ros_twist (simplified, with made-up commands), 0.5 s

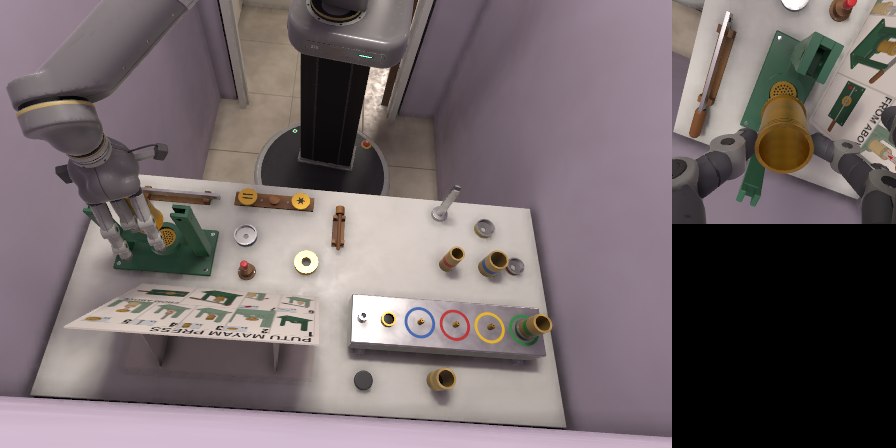R 650 -291 1053, -1 0 -100, 89 46 0, 44, tips 0 -34 175, 30 95 176, 0 32 178, -30 95 176. Base. Camera 951 95 1771, -43 0 -90, -17 98 8

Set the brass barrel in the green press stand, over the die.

twist: {linear: {x: -0.005, y: 0.006, z: -0.135}, angular: {x: 0.01, y: 0.00, z: 0.17}}
gripper: {position: 0.029}
thumb: {thumb_x: 0.000, thumb_y: 0.000, thumb_z: 0.000}
index: {index_x: 0.000, index_y: 0.000, index_z: 0.000}
middle: {middle_x: 0.000, middle_y: 0.000, middle_z: 0.000}
ring: {ring_x: 0.000, ring_y: 0.000, ring_z: 0.000}
cmd_vel: {linear: {x: 0.000, y: 0.000}, angular: {z: 0.000}}
